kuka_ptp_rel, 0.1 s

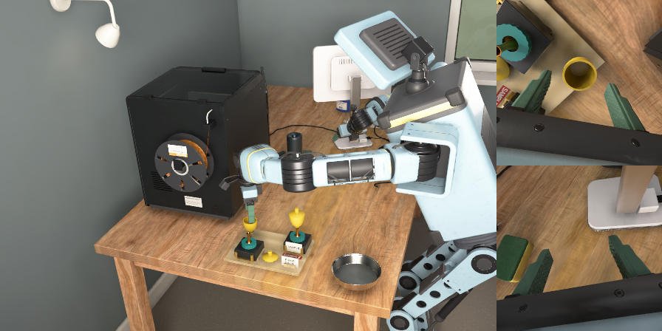R joints 65 72 -64 130 18 -97 -73, 444 -444 110, 48 -58 -66, -77 -64 0, 76. L joints 116 33 -106 75 -85 74 -107, 601 232 103, 1 0 -100, 52 -85 1, 72. Torso joints 413. Base. Camera -60 1604 1082, 38 -80 -46, -91 -40 -7

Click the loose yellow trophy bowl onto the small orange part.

L: PTP_REL {A1 -0.98, A2 -0.02, A3 -0.11, A4 -0.17, A5 -0.64, A6 -1.25, A7 0.11}
